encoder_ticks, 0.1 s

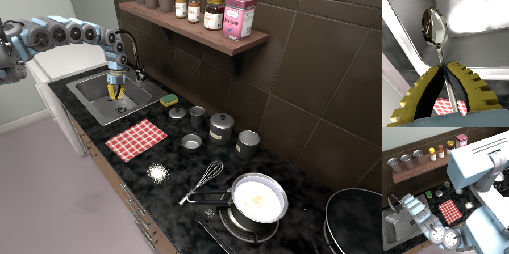R joints -73 32 28 -8 -9 -28 -69, 533 310 920, -34 -17 -92, 94 -3 -34, 4. Torso joints 336. Base. Camera 158 -716 1633, 51 54 -67, 74 -67 2
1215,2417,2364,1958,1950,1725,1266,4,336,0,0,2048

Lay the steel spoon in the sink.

1170,2426,2390,1935,1981,1783,1282,0,336,0,0,2048
